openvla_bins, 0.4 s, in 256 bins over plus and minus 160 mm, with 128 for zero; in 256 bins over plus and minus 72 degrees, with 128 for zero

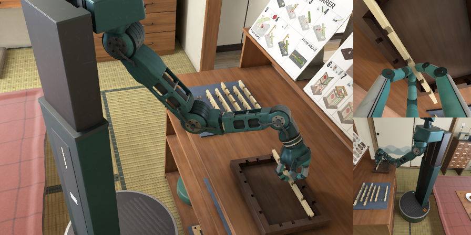R 389 199 1190, 11 73 68, -68 -44 59, 3, tips 0 -6 151, 14 8 152, -5 3 152. Base. Camera 1724, 4 -77 -64

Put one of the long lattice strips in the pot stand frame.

128 133 130 128 128 128 39 128 128 128 128 128 128 128 128 128 128 128 128
